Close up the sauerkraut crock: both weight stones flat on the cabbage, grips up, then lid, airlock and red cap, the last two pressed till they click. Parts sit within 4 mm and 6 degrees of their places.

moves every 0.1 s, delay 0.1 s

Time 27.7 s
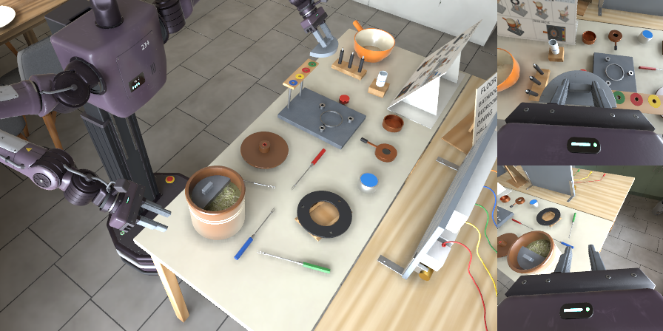C552 R448722380580559493491500400032e323659412 L577740592558571459443500418044e462688626

L474490451e493503503
L474491451e495506501
L473493451
L473494450
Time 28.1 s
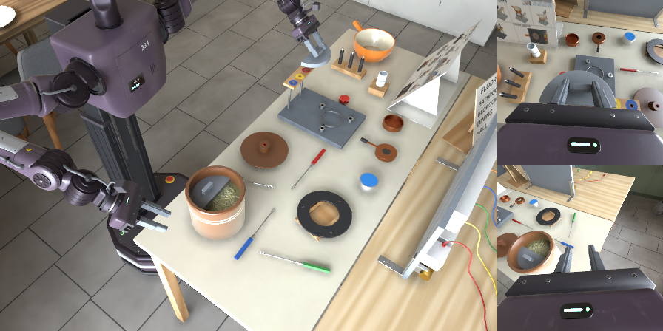C552 R448722379580559493491500400032e323659412 L567736571558571459442500418044e457690628

L472496451
L472495451
L472496451
L472497452
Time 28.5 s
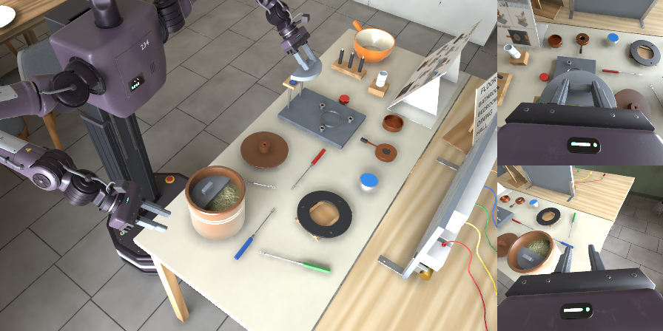C552 R448722379580559493491500400032e323659411 L555734549558571459442500418044e459689627

L473497452
L473498452
L472499452
L471499453
